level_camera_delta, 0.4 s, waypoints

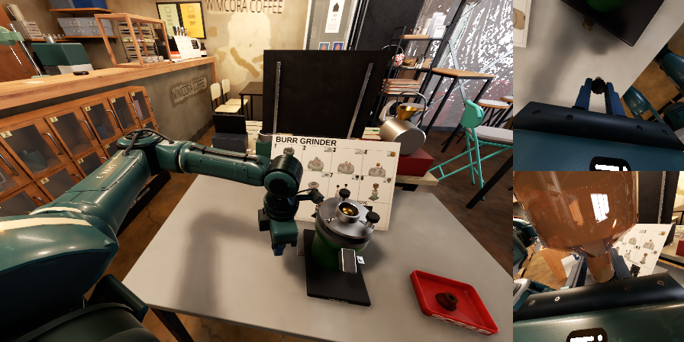R 479 217 161, -78 -1 63, 63 0 78, 42. L 50 402 265, 1 100 1, 11 1 -99, 24. Base. Head 29 35. Camera 530, 0 57 82, 100 0 0

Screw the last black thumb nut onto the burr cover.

R500500500500500500490 L503430502499419500491 B500500500 E500500
